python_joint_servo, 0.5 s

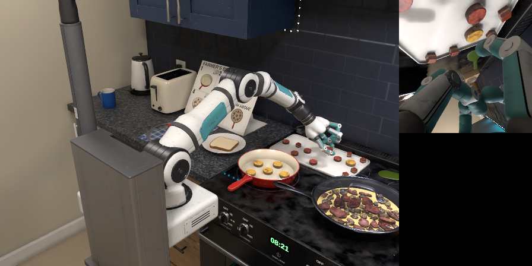R joints -3 60 60 -54 50 95, 843 -117 89, 35 -60 -72, 37 -62 69, 39, tips 0 28 100, 33 -11 146, 16 22 108, -16 22 108, -33 -11 146. Torso joints 751. Base. Camera -538 -758 872, 62 64 -44, 71 -70 -2
arm.servo_j([-0.047, 1.051, 1.055, -0.936, 0.869, 1.654])
arm.gripper.move(0.039)
arm.move_thumb(0.000, 0.028, 0.100)
arm.move_index(0.033, -0.011, 0.146)
arm.move_middle(0.016, 0.022, 0.108)
arm.move_ring(-0.016, 0.022, 0.108)
arm.move_little(-0.033, -0.011, 0.146)
torso.move(0.751)
base.move(0.000, 0.000, 0.000)

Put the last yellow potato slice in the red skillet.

arm.servo_j([-0.009, 1.222, 0.788, -0.873, 0.849, 1.475])
arm.move_index(0.033, -0.011, 0.147)
arm.move_middle(0.016, 0.021, 0.109)
arm.move_ring(-0.015, 0.022, 0.109)
arm.move_little(-0.033, -0.011, 0.147)
